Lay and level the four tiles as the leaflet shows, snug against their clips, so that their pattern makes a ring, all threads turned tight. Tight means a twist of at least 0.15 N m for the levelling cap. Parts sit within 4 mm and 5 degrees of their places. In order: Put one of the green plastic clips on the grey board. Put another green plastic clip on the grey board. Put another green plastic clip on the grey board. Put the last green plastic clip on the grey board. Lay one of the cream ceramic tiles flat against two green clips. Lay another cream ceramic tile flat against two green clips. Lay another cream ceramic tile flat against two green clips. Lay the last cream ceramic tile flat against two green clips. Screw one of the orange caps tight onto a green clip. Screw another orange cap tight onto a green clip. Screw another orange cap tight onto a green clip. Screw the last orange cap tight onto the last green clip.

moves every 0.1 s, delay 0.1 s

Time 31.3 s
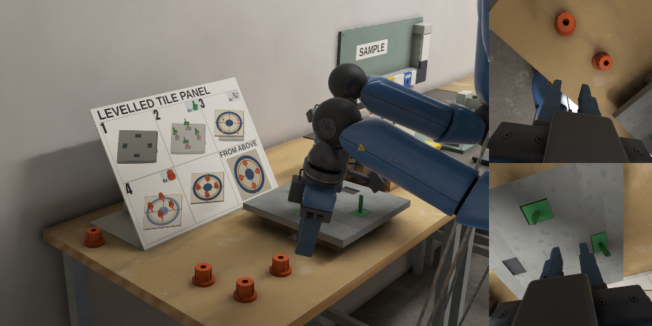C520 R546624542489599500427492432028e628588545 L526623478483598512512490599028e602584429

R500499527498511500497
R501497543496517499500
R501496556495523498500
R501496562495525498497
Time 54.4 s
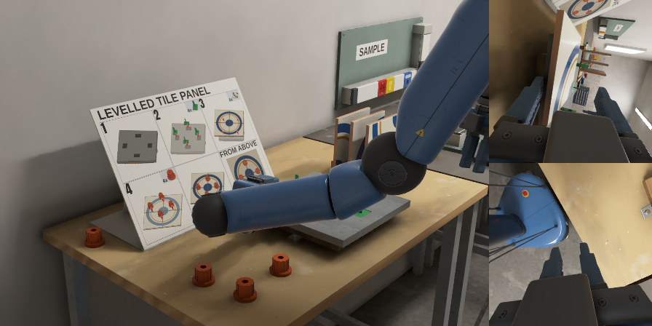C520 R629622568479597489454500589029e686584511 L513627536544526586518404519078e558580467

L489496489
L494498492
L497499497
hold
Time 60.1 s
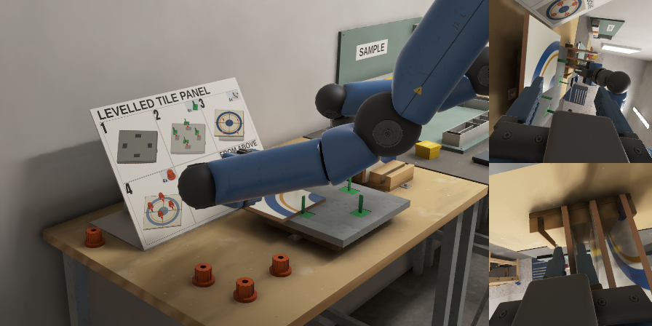C520 R577624603548570552427500568021e623562550 L509611532544526586518404519078e555565466

hold
hold
hold
hold
hold
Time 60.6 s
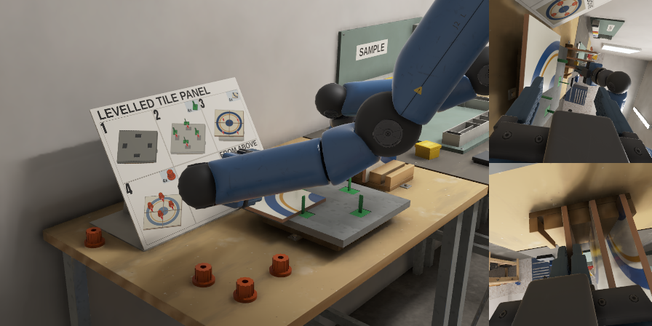C520 R577624603548570552427500568009e623562550 L509611532544526586518404519078e555565466

R501498500
R501490500
R500480500
R500474500
R500474499501500500500
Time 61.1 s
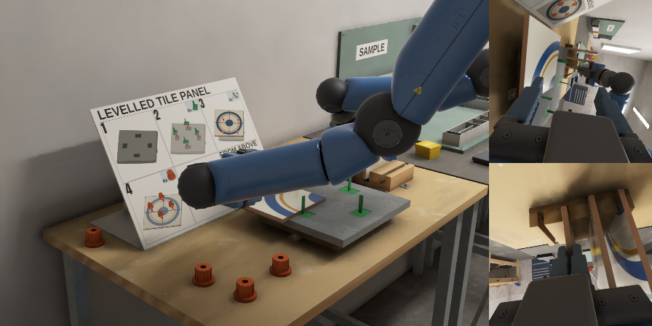C520 R577619603548571551427500568009e625563550 L509611532544526586518404519078e555565466

R499478498498500504500
R497482498495500510500
R494478497492501517500
R492472495490503522500
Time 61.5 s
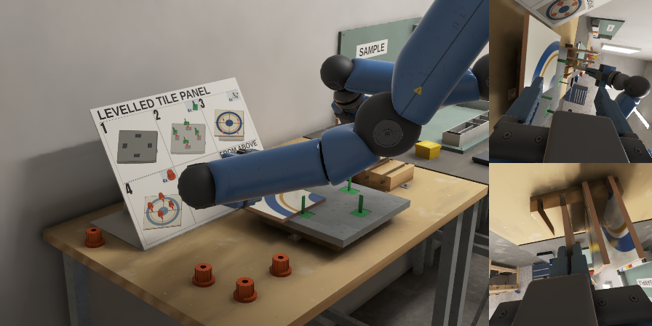C520 R576610602538580546427495568009e631566550 L509611532544526586518404519078e555565466

R492468494488506524500
R491467494487508524500
R491466494487510524500
R491465494487512524500
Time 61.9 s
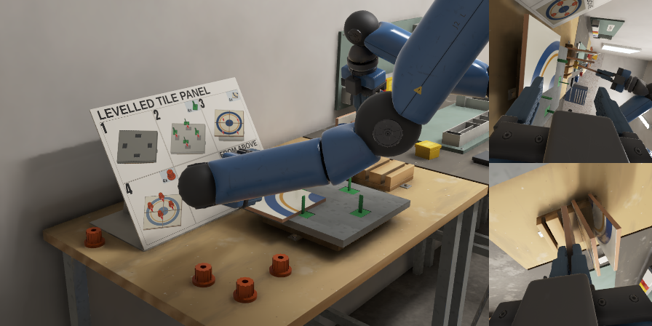C520 R572596600507596526439484577009e636567552 L509611532544526586518404519078e555565466

R490465494486514523500
R490465494484516523500
R491464494483518522500
R491466495483519521500
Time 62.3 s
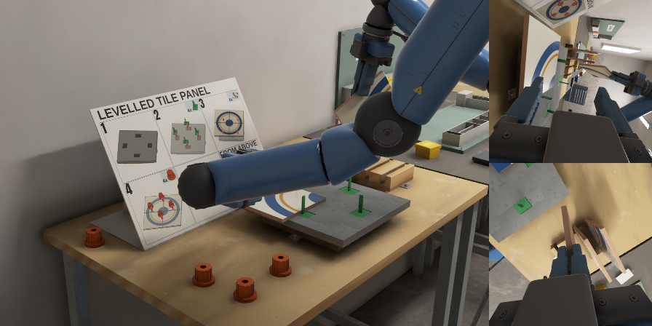C520 R568581597474596504464487592009e639568557 L509611532544526586518404519078e555565466

R491476495482520520500
R491486495480521519500
R491492495478522518500
R492494496477522518500
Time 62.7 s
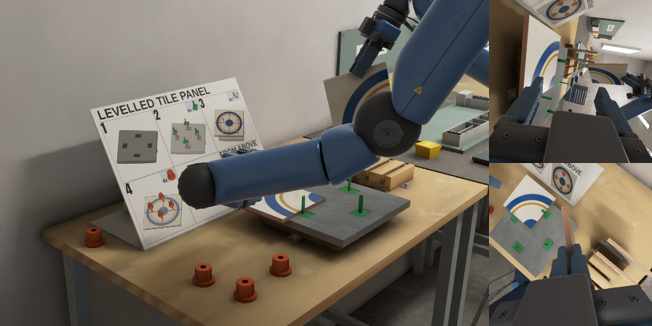C520 R564572595445583490496510599009e647570556 L509611532544526586518404519078e555565466

R492496496476523517500
R492496497475523516500
R492496497473522516500
R493496497472521515500
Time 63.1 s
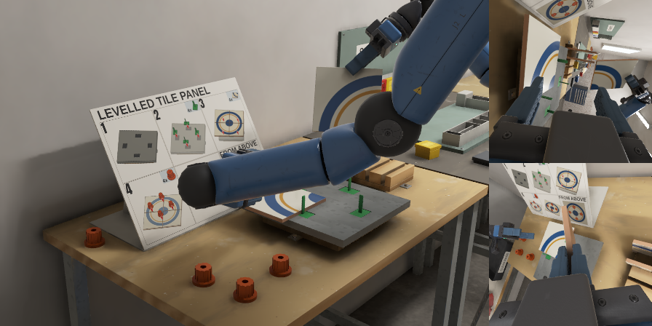C520 R560571593421560486521548585009e656573549 L509611532544526586518404519078e555565466

R494498497472520514500
R494504498473518514500
R495520499478514512500
R497536499483509508500
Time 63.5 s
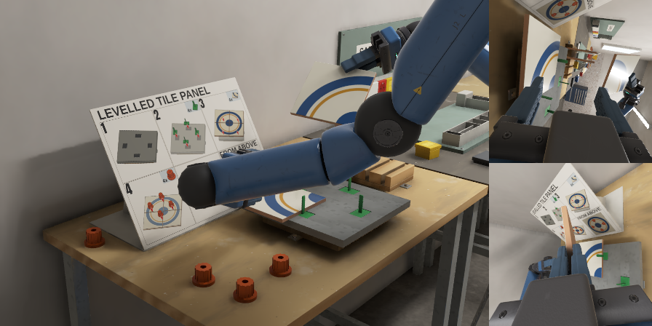C520 R557572592407536491527582551009e665574540 L509611532544526586518404519078e555565466

R498549499486506506500
R498555499489506506500
R499557499490505505500
R500554499490504505500
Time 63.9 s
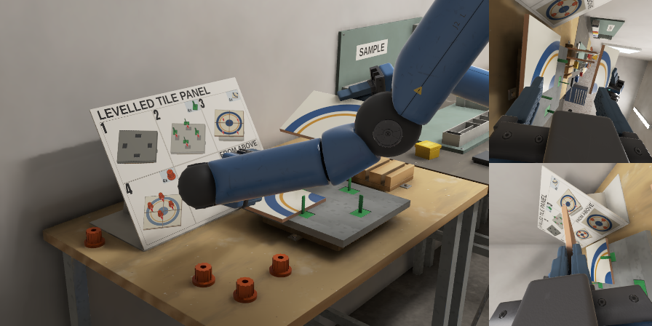C520 R556594592403525496522592531009e668575537 L509611532544526586518404519078e555565466

R500542499492503504500
R500529499495502502500
R500513500497501501500
hold
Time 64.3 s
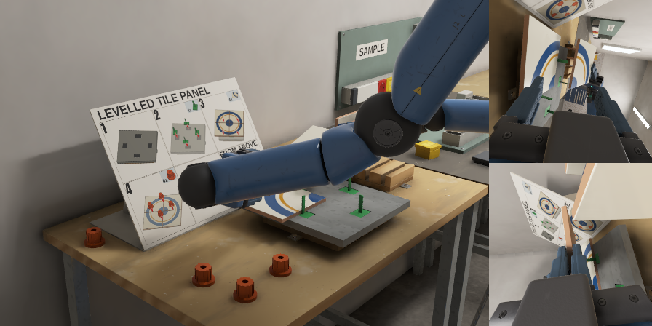C520 R556611592402521498520596521009e666575538 L509611532544526586518404519078e555565466

hold
hold
R500499499499500502500
R500500499
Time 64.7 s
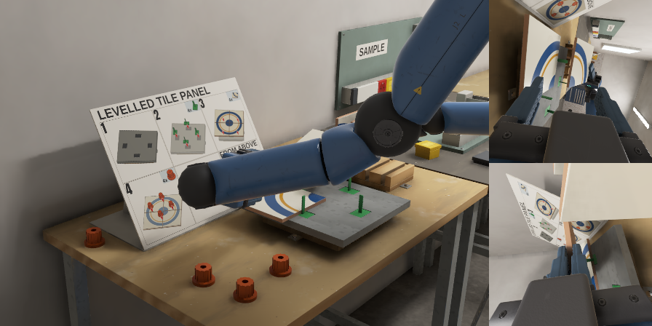C520 R556611592402521498520596521009e666575538 L509611532544526586518404519078e555565466

R500505499
R501511499499500502500
R501520499
R501524498499500502500
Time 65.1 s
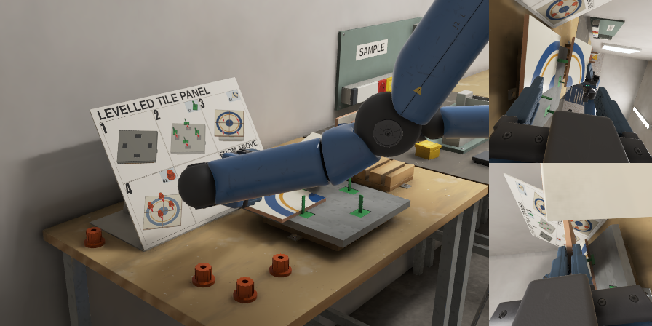C520 R556615592402519498518596520009e665575540 L509611532544526586518404519078e555565466

R501519497
R501511496499500501500
R500505496
R500502497500500500540
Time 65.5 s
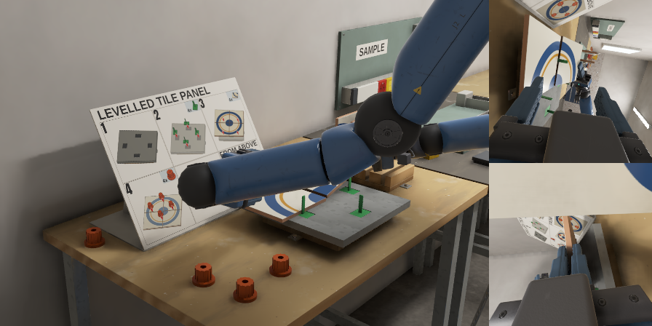C520 R556623591402518498518596520009e663574542 L509611532544526586518404519078e555565466

R501500498500500500540
R501500499500500500540
R500499499500500501540
R500499499500500501540
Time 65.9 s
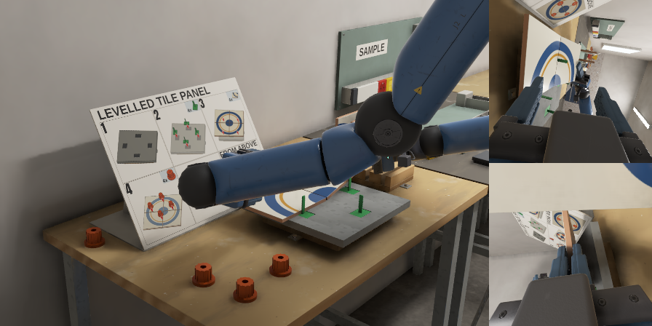C520 R556623590402519498518596520023e663574541 L509611532544526586518404519078e555565466

R500499500500500500540
R500499500500500500533
hold
hold
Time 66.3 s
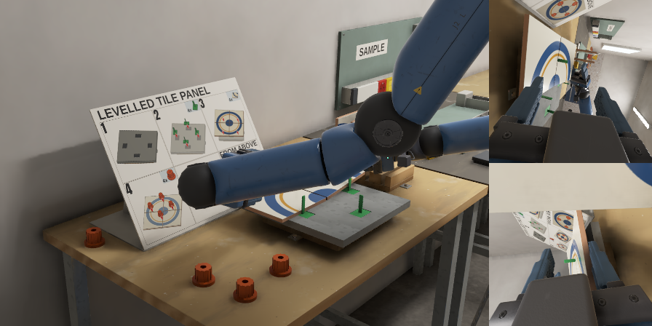C520 R556623590402519498518596519068e663574541 L509611532544526586518404519078e555565466

hold
hold
R500500499
R499501498
R498502497
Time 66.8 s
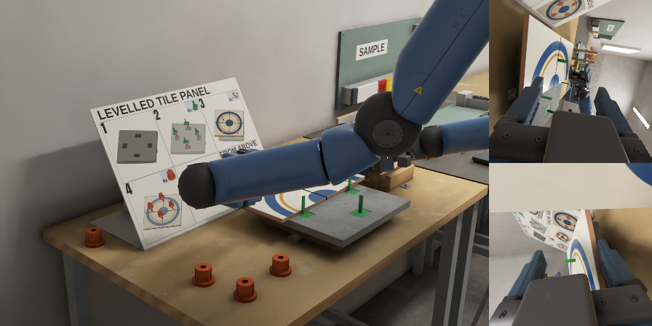C520 R555623590402519498518596519078e663574541 L509611532544526586518404519078e555565466

R498503497
R498504498
R499505498
R499504499
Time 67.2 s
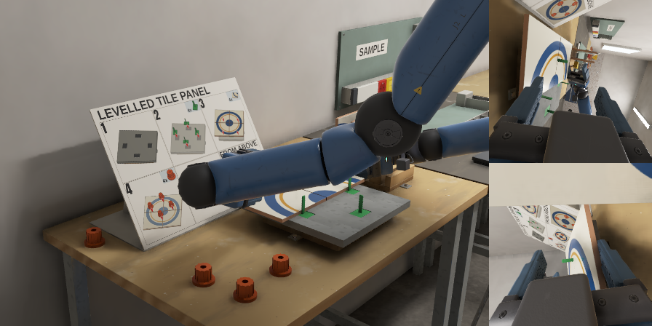C520 R555625589402518498518596519077e662574542 L509611532544526586518404519078e555565466

R499503499
hold
R501501500
hold
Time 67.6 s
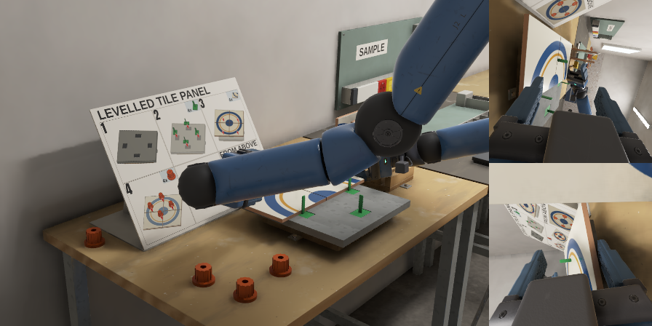C520 R554626589402518498518596520078e662574543 L509611532544526586518404519078e555565466

hold
R504499504 L509498510498504504497
R508497508 L519497521497508509500
R515493512 L529496534496513514500
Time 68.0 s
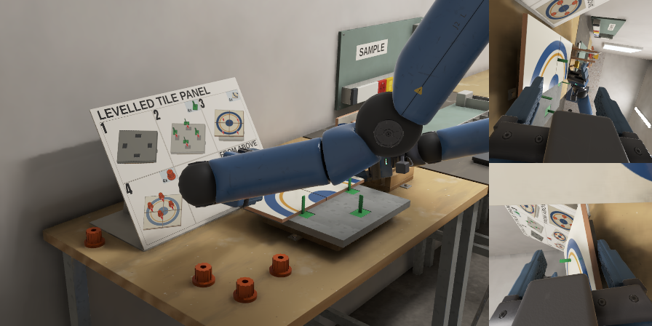C520 R556626590402518498518596520078e662574543 L512611535547529583524405520078e558566468

R523488513 L537496544496517518488
R535481508500500501500 L541495548496519520500
R544475500 L541494548497520521494
R550476494 L539493547499520521500
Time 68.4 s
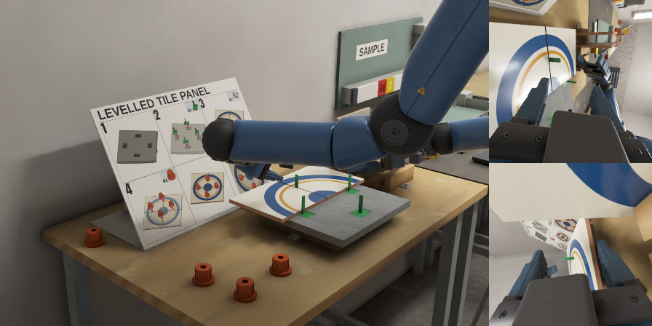C520 R568620594402518498517597520078e669575534 L528609555556549567554417516057e564567477

R552480492 L538493547500521521494
R542488493 L538494547502521521500
R529495496500500500500 L537494548503521521494
R515499499 L536494549504521521500
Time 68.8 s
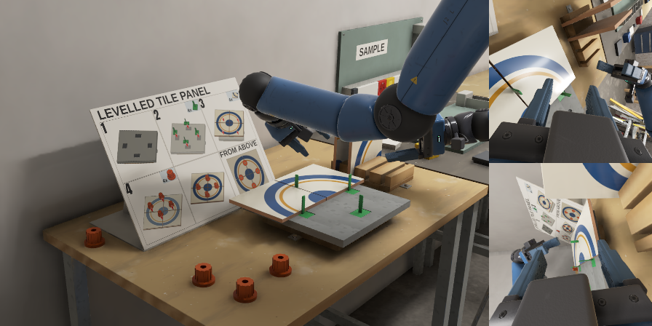C520 R588613591402518498517596520078e673573522 L545606576556567550579440493045e567564490

L536493550505521521494
L537493550506521521500
L537493549507521520494
L536492549508522520500
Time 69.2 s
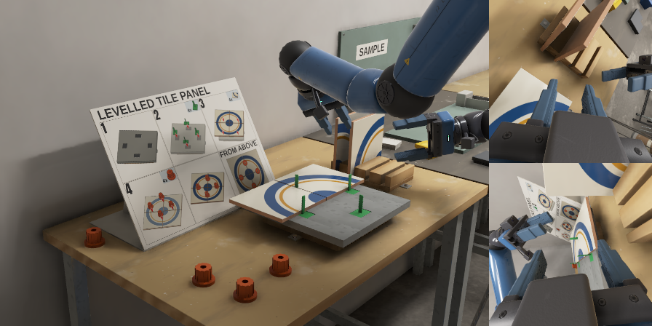C520 R590613591402518498517597519078e673573522 L562604598546580538587469461033e572556506

L534492547509521519497
L528493538507517515500
L519495527505512510500
L509497514503506505500
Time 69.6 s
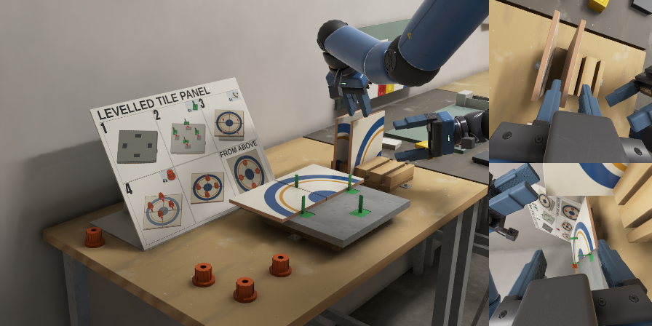C520 R591613591402518498517597520078e673573522 L576601617535586536576496435030e577547520

hold
hold
L499500499
hold
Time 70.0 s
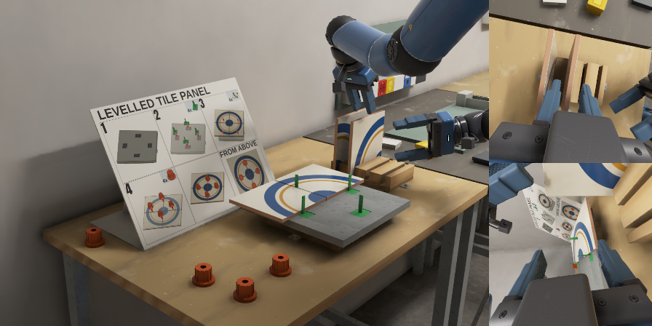C520 R590613591402518498517597520078e673573522 L577600619534587536573499432030e578546521

hold
hold
hold
R500499500
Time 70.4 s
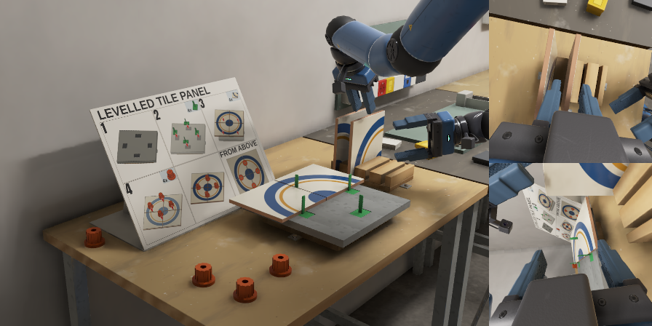C520 R591613591402518498517597520078e673573522 L577600619534587536574499432030e578546521

hold
hold
hold
L500505500501500500497
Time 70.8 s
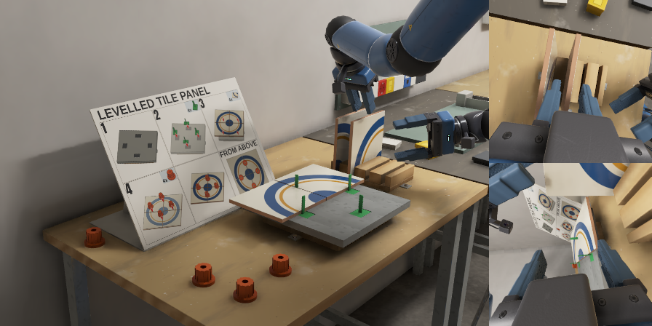C520 R590612591402518498517597520078e673573522 L577600619534587536574499432030e578546521

L500510500501500500491
L500515499
L500517499
L500514499
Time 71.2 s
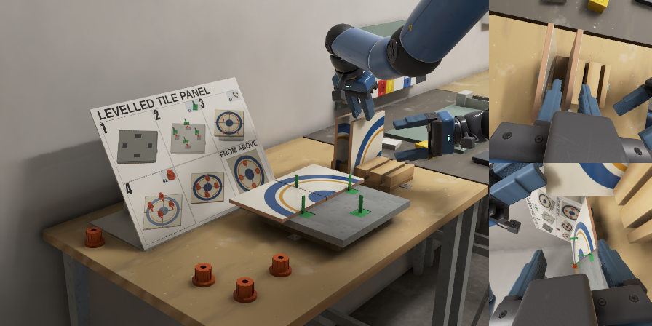C520 R590612591402518498517597520078e673573522 L577607619534586537574500432021e578546521

L500507500
hold
hold
hold
hold
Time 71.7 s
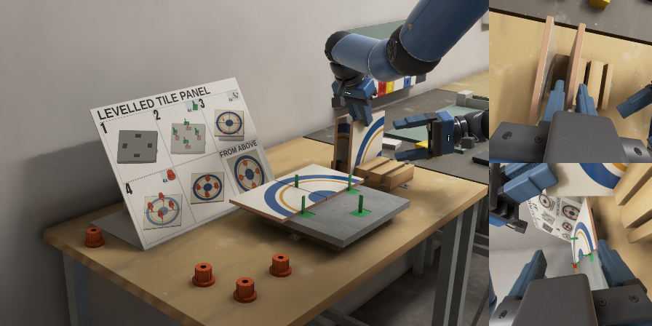C520 R590612591402518498517597520078e673573522 L577609619534586537574500432021e578546521

L500500500500500500479
hold
hold
hold
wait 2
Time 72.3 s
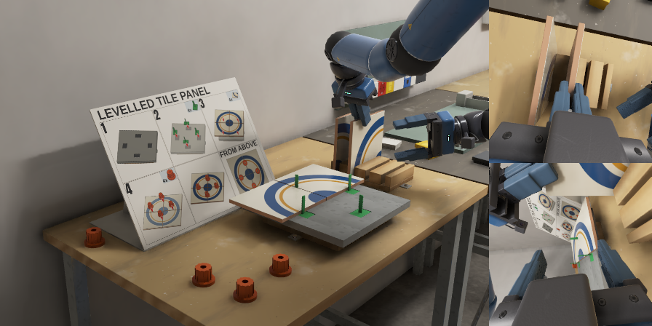C520 R590612591402518498517597520078e673573522 L577609619534586537574500432009e578546521

L500499499
L500494499
L500487499
L500478499500499500500
L499472494500497498500
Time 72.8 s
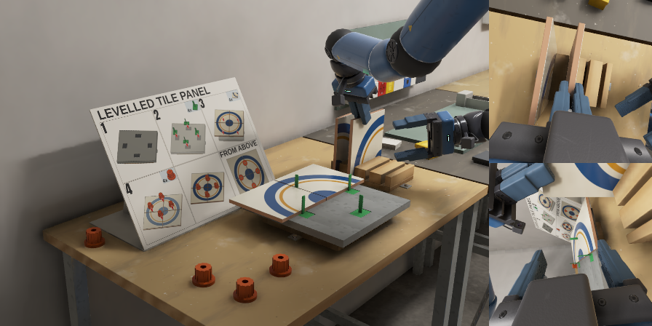C520 R590613591402518498517597519078e673573522 L577605619534587536574500433009e578547520

L495473481501490494500
L490477467502483490500
L487482457502478487500
R500499499500500499500 L485485452501475484500
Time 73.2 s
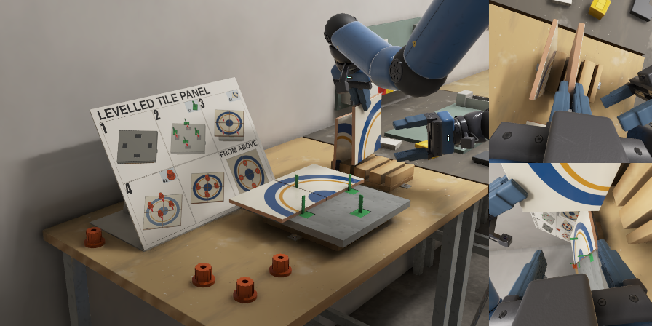C520 R591613591402518498517597519078e673573522 L574595609535583544585492448009e578559505

L484493450501475483500
L484500450501475483500
L484506450500476482500
L484508451501477482500
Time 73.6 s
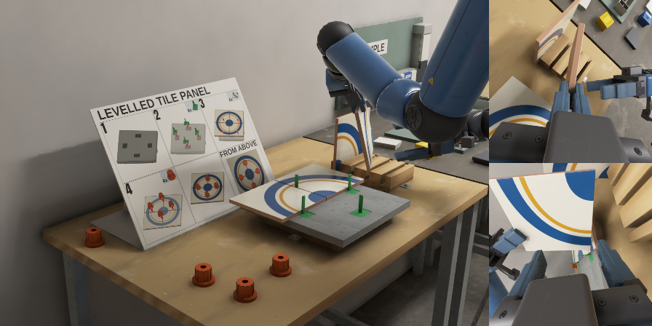C520 R590612591402519498518596519078e673573522 L566593586535574558594470483009e582571481

L484509450501477481500
L484509450502478480500
L483509450503480480500
L483508450503481480500
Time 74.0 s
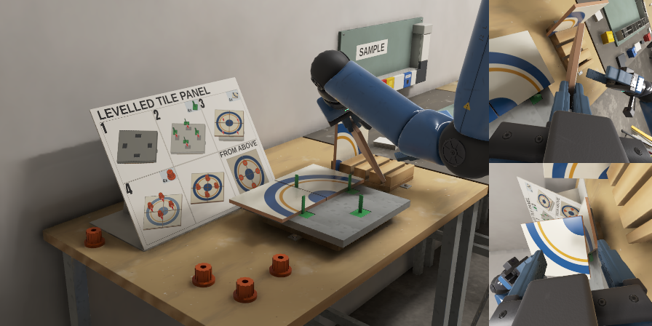C520 R590612591402519498518596519078e673573522 L559597564533562571581443512009e592575460

L484508450504482479500
L484509450506483478500
L484509451507485478500
L484510452508486479500
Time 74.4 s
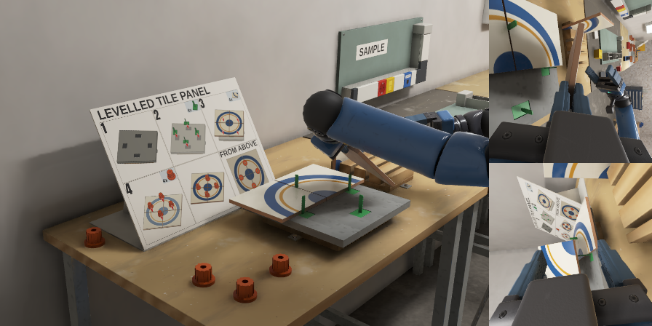C520 R590612591402519498518596519078e673573522 L552601542530546583553419526009e604574452

L484516453509488481500
L485522455511490482500
L485525457512492483500
L485525460512493485500
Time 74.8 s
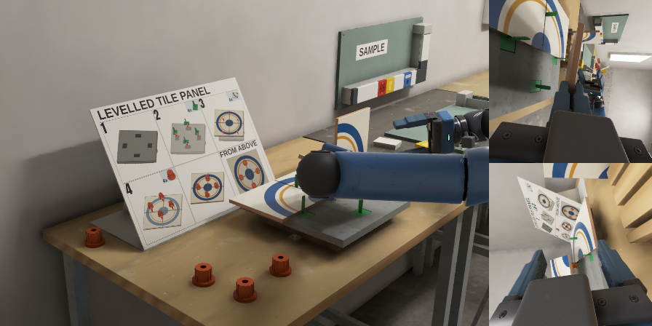C520 R591612591402519498518596519078e673573522 L545609521525526593523405520009e606574456

L489520468510495489500
L493513478507497492500
L497506489504498496500
hold
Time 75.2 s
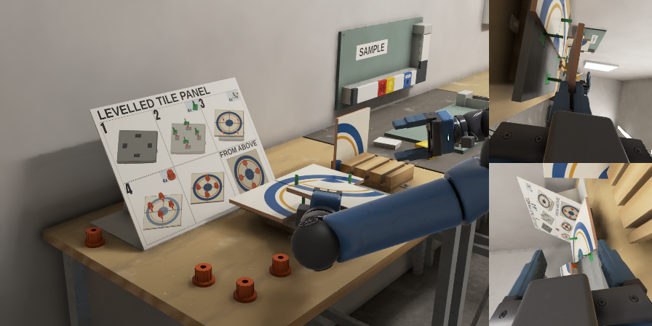C520 R590612591402519498518596519078e673573522 L540616509521510597508401509009e600575457

hold
hold
hold
L500499500502501499500
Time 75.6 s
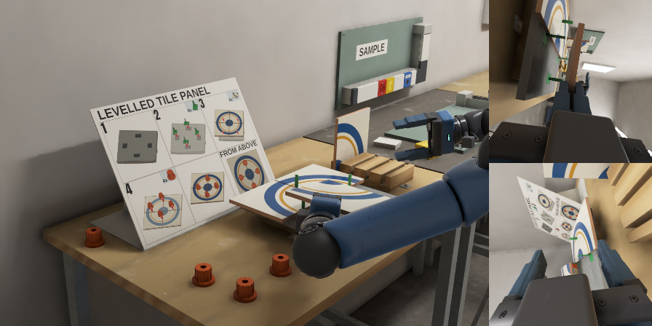C520 R591612591402519498518596519078e673573522 L541617509521511597508401509009e600575457

L500503499
L500509499502500499500
L500516500
L500523500502500499500
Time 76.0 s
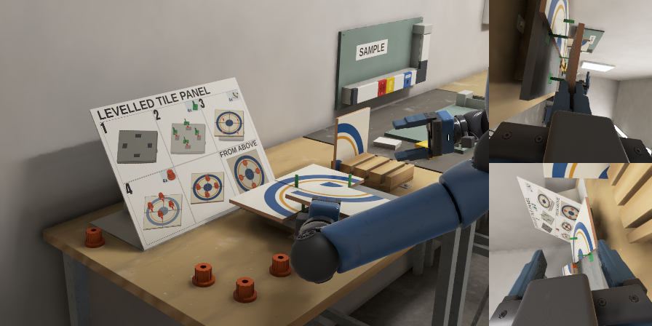C520 R590612591402519498518596519078e673573522 L540620508521509597507401508009e596575457

L500522501
L499515502
L500508503
L501503502
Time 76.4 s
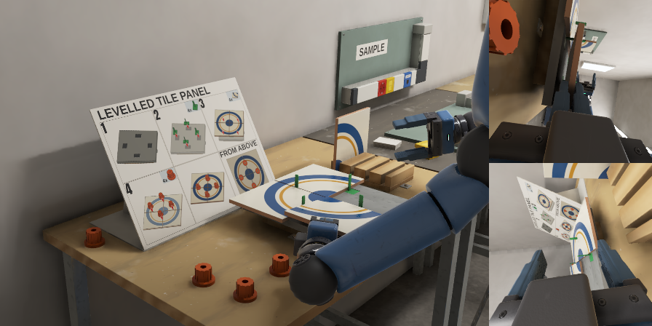C520 R590612591402519498518596519078e673573522 L540629509521508597507400507009e590575457

L500500501501501500517
L500500501
hold
hold
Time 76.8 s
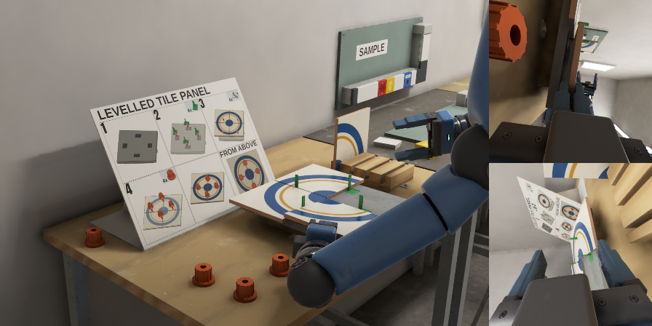C520 R591612591402519498518596519078e673573522 L540629510522508597507400507009e589574457

hold
hold
hold
L501500500
L501501501
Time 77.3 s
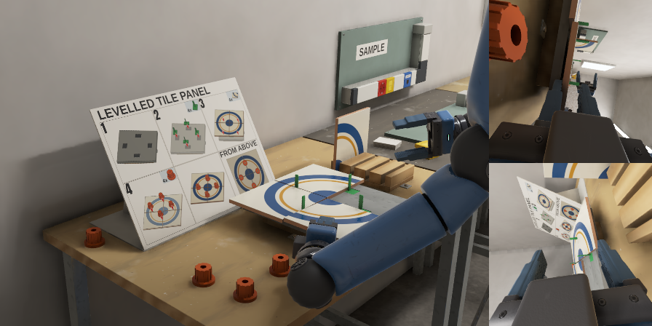C520 R591612591402519498518596519078e673573522 L540629510522508597507400506026e589574457

L501502501
L501503501
L502504501
L501504501
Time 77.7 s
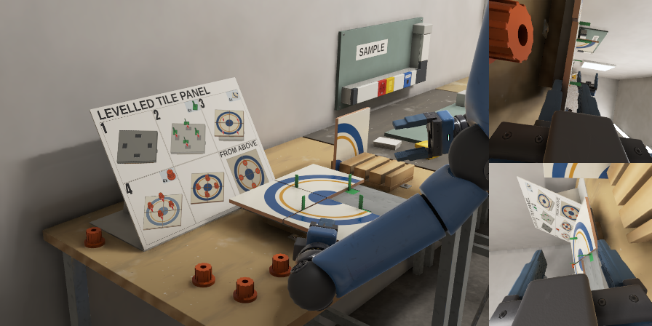C520 R590612591402519498518596519078e673573522 L541631510522508597507400506026e588574457

L501504500
hold
hold
L499500500
hold
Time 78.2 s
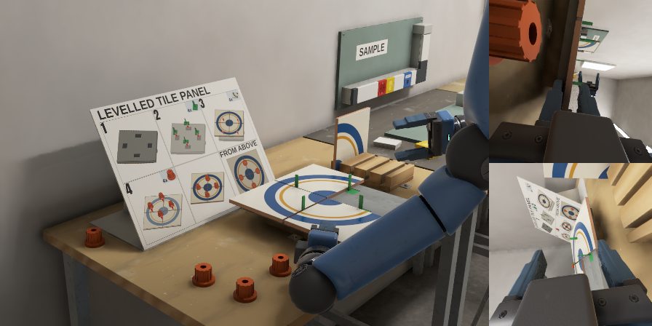C520 R591612591402519498518596519078e673573522 L541632510522507597507400506026e587574457

hold
R498498503505495498497 L498499498
R495495506512489495492 L495499494
R492491511520483491500 L491499490
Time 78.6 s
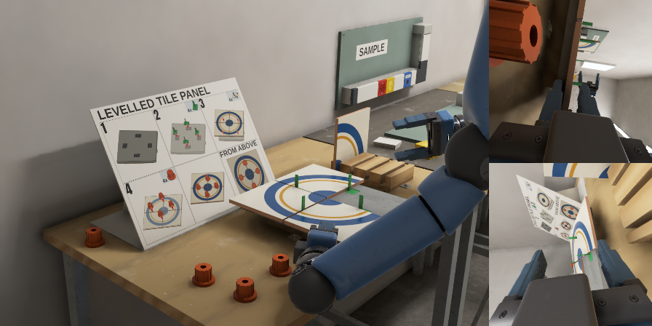C520 R590612592402521494519595526078e672574525 L540632509522507597507400506026e586574456

R489490515526478488486 L488499488
R488491517529475487500 L490499490
R489492518529473487492 L493499493
R490494519528473487500
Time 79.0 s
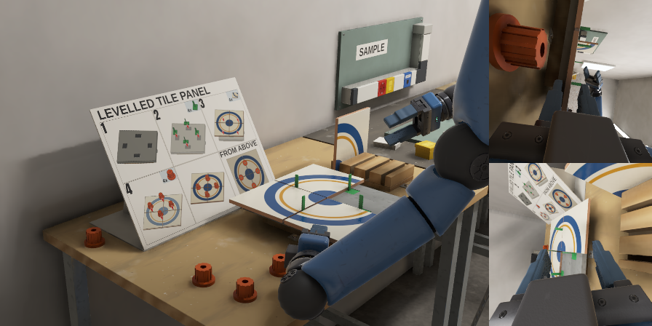C520 R585608599414544475518572567058e665574542 L536632505522508597507400506026e581574455

R490495520527473487493 L499499499500499500500
R490495520527472487500
R490494521526472487494
R490494522525472486500
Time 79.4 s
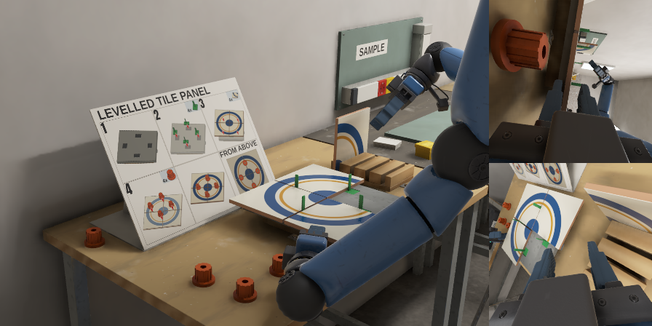C520 R581606608438572468493536593045e654571559 L535631504521508597507400506026e582574455

R490494524524471485494
R490493525523471485500
R490494526522472484494
R490496527521473483500
